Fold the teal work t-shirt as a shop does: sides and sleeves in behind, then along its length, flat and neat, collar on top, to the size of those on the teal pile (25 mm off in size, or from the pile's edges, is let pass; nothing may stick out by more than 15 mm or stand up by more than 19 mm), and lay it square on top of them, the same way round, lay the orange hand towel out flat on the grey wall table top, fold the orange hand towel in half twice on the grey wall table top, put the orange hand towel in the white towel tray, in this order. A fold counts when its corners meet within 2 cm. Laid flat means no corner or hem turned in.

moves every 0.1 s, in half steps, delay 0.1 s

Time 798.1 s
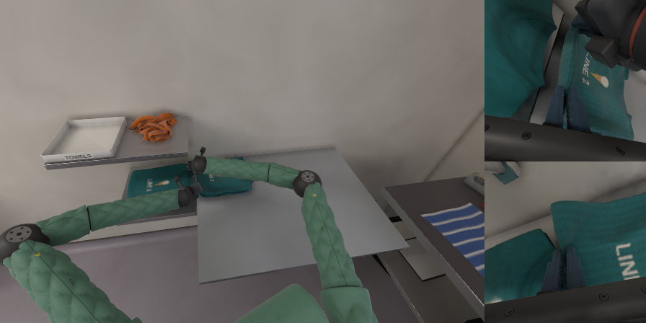C542 R435723482471570566596521520006e569670400 L443724446511557581588456519007e347652322

R477496492502496501500 L479496492500496500500
R485496495 L485496495e493518497
R495498497
hold
R501496498 L502496496
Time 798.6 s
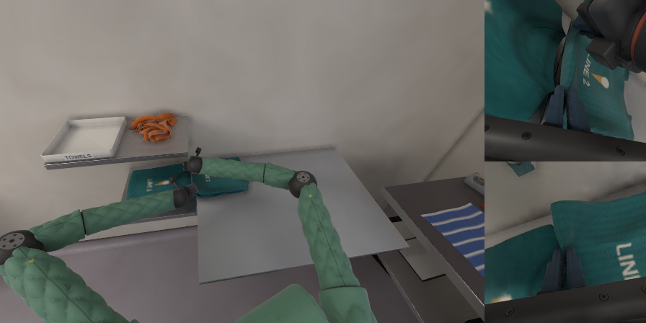C542 R431723481470569565595521522006e566671400 L440724445510557581587456521007e345655320

L502496496
hold
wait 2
R495498497 L495498496
R487502494503500499500 L487500494
R476504491504500500500 L476504491
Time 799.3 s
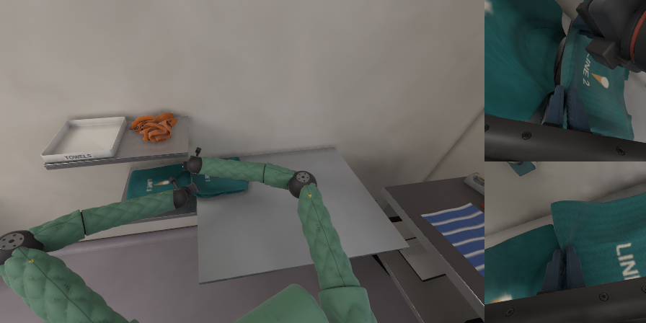C542 R430724481470569566595521522006e565671400 L439725445510557581587456521007e344655318

R471504491504500500500 L471506491
R475504493504500500500 L473504492
R482502496504500500500 L481502493
hold
R499496497
